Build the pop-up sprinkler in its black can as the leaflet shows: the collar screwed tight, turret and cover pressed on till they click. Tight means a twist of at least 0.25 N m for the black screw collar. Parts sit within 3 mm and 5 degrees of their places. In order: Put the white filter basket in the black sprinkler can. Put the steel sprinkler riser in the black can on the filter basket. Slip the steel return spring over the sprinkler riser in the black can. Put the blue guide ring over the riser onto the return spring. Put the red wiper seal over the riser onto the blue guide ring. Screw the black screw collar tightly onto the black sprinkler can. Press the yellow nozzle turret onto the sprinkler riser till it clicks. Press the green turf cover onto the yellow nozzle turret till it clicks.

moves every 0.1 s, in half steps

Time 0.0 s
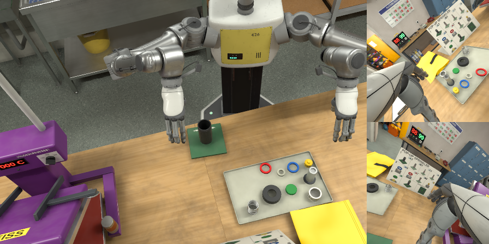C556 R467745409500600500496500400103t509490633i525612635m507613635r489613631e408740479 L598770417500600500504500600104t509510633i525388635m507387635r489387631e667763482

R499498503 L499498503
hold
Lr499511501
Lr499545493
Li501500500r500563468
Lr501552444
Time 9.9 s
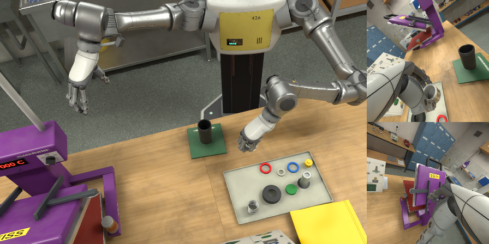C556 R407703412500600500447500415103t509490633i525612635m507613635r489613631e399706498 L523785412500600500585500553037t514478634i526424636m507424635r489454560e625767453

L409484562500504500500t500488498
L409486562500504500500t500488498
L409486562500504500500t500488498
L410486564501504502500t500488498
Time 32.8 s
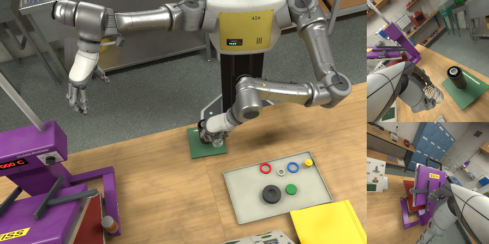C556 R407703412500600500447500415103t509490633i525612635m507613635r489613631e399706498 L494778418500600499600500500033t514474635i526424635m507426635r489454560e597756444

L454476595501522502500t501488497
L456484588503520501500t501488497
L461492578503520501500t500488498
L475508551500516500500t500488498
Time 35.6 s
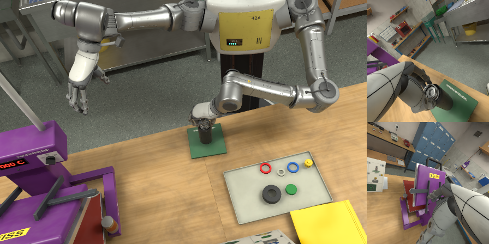C556 R407703412500600500447500415103t509490633i525612635m507613635r489613631e399706498 L483791439500600500598500479034t514475635i526424636m507426636r489454560e590765446

Li500499500m500499500
Lt500500499i500499500m500499500
Lt500503500i500497500m500496500r500501502
Lt499506500i500493500m500493500r500501505
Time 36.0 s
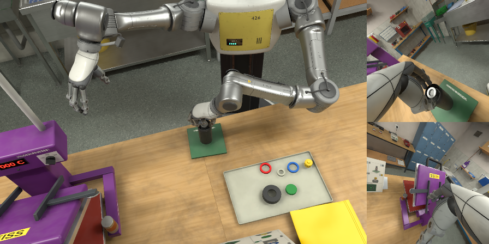C556 R407703412500600500447500415103t509490633i525612635m507613635r489613631e399706498 L483791439500600500598500479038t514476634i526422636m507423636r489454561e590765446

Lt499508500i500491500m500490500r500501506
Lt499507500r500501506
Li500497500r500501505
Lr500501504
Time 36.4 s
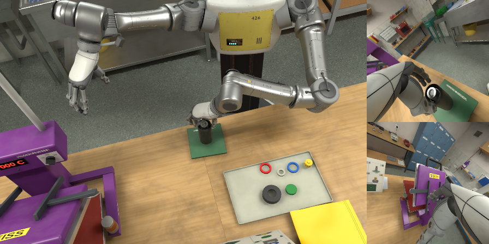C556 R407703412500600500447500415103t509490633i525612635m507613635r489613631e399706498 L483791439500600500598500479055t513485634i526413636m507414636r489456568e590765446

Lr500501503
hold
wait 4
L502496503
L502488503
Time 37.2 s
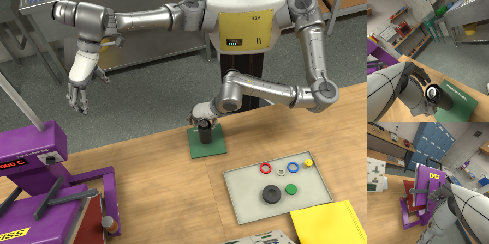C556 R407703412500600500447500415103t509490633i525612635m507613635r489613631e399706498 L483791439500600500598500479056t513485634i526413636m507414636r489457571e590765446

L502476503
L501466502e494470495
L501462502e494468495
L504472502e493484497
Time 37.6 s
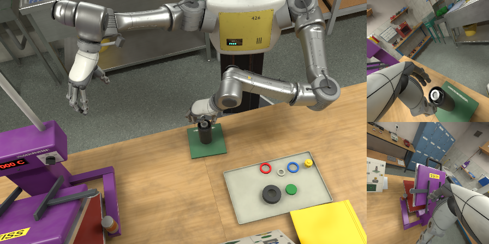C556 R407703412500600500447500415103t509490633i525612635m507613635r489613631e399706498 L483785439500600499598500479056t513485634i526413636m507414636r489457571e590760445

L504488502e494496499
hold
hold
hold
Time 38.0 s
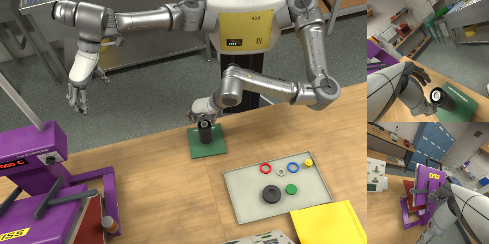C556 R407703412500600500447500415103t509490633i525612635m507613635r489613631e399706498 L483784439500600500598500479056t513485634i526413636m507413636r489457571e590759445

Lt500502500i499496501m499505498
Lt498510501i496488502m498523487
Lt497518500i494480500m499536466
Lt497521499i494481498m501531457
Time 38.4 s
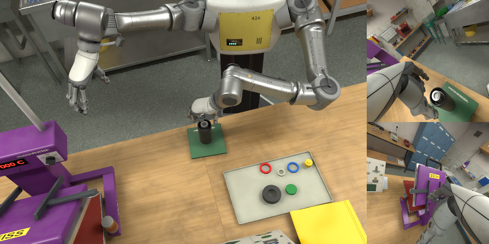C556 R407703412500600500447500415103t509490633i525612635m507613635r489613631e399706498 L483783439500600500598500479063t510499635i521396637m505445610r489457571e590759445

Lt498515498i494488497m501515465
Lm501503484
Lm500502493
Lm500500494
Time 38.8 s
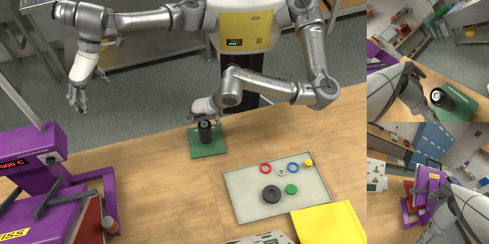C556 R407703412500600500447500415103t509490633i525612635m507613635r489613631e399706498 L483784439500600500598500479073t509510633i516388634m506453585r489457571e590759445

L507498500t500498501i500502501
L532502490500502500500t501494501i500505501
L562506477500506500500t501491501i500508501
L585508468500508500500t502490500i500509500
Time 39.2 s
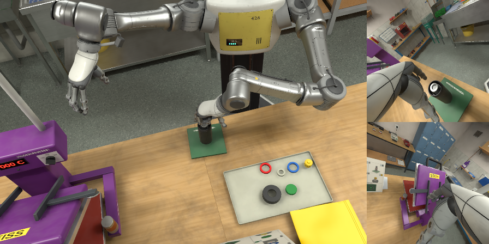C556 R407703412500600500447500415103t509490633i525612635m507613635r489613631e399706498 L491785435500600499597500477063t510504634i516395636m506453580r489457571e595760445

L596512463502506499500t501493500i500509500
L602514461502506499500i500510499
L602518461502508499500t501498498i500510495
L599520461500508500500t501494499i500510492
